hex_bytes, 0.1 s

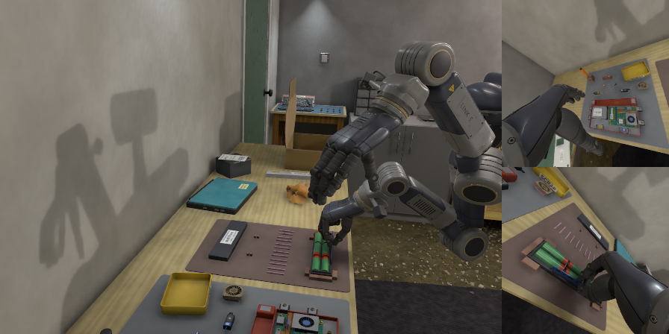R 231 528 966, -5 98 17, -98 -8 20, 0, tips 15 39 124, 24 51 125, 7 52 125, -10 43 56, -22 42 51. L 164 245 627, 0 100 0, 94 0 35, 96, tips 15 12 123, 21 -106 124, 4 -106 125, -13 -107 122, -28 -104 102. Base. Camera 572, 1 32 95, 100 -2 0

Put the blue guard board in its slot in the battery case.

805805811800800800FFD8008008008008008008008008008008008008008008008027FA803800800800000800800800800800800800800800800800800800800800800800800
